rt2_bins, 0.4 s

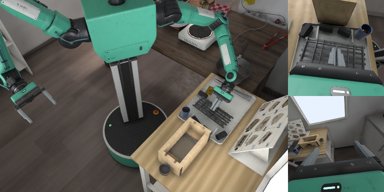R 392 -434 428, 78 49 -40, 53 -85 -1, 110. L 406 408 71, 30 -62 -73, -90 -43 -1, 4. Base. Camera 1096 -146 1242, -61 13 -78, 29 96 -6

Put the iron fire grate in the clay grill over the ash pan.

0 128 128 128 128 128 128 0 123 94 179 130 128 71 254 128 128 128
